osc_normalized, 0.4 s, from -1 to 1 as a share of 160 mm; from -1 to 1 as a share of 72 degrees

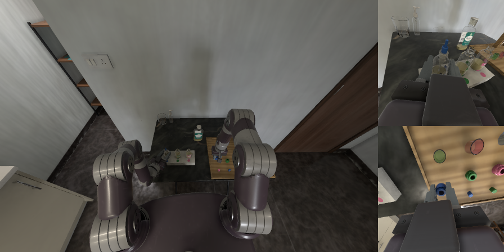R 423 -247 66, 1 0 -100, -12 -99 0, 25. L 483 106 93, 85 -49 -18, -50 -86 -1, 39. Base. Head -6 49. Camera 21 -8 892, 66 -7 -75, -10 -100 0

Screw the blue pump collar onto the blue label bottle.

[0.081, 0.448, 0.278, -0.003, -0.001, 0.417, 1.00, 0.000, 0.000, 0.000, 0.000, 0.000, 0.000, 1.00, 0.000, 0.000, 0.000, 0.000, 0.000]
